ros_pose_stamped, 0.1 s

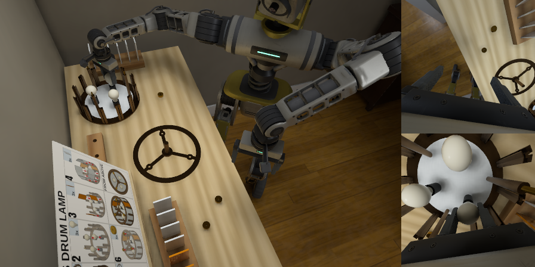R 129 -641 86, 0 0 -100, -32 -95 0, 43. L 441 49 246, 0 0 -100, 0 -100 0, 110. Base. Camera 886 0 969, -56 -15 -81, -31 95 4
right_pose: {position: {x: 0.1290, y: -0.6410, z: 0.0860}, orientation: {x: -0.987, y: 0.162, z: 0.000, w: 0.001}}
right_gripper: {position: 0.0428}
left_pose: {position: {x: 0.4407, y: 0.0490, z: 0.2462}, orientation: {x: 1.000, y: 0.000, z: 0.000, w: 0.000}}
left_gripper: {position: 0.1100}
base: {forward: 0.0000, left: 0.0000, turn_left: 0.000}

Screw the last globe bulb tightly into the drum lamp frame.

right_pose: {position: {x: 0.1292, y: -0.6419, z: 0.0861}, orientation: {x: -0.984, y: 0.177, z: 0.000, w: 0.001}}
right_gripper: {position: 0.0528}
left_pose: {position: {x: 0.4408, y: 0.0487, z: 0.2463}, orientation: {x: 1.000, y: 0.000, z: 0.000, w: 0.000}}
